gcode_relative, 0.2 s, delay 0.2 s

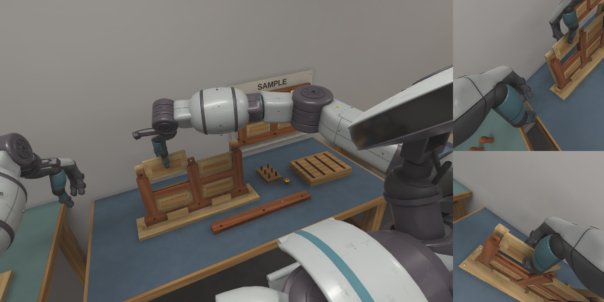R 819 319 1098, -1 -1 -100, 100 6 -1, 8, tips 21 44 153, 34 73 154, 8 72 154. L 700 619 1135, 0 0 -100, -96 29 0, 34, tips 21 -31 153, 33 -85 155, 9 -85 155. Base. Camera -65 370 1610, 82 -28 -50, -37 -93 -9

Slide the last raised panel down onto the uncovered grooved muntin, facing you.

T1 G91 G1 X0.6 Y0.0 Z-15.9 A0.0 B0.0 C0.0 S0.0
T2 G91 G1 X0.0 Y0.0 Z0.0 A0.0 B0.0 C0.0 S33.9
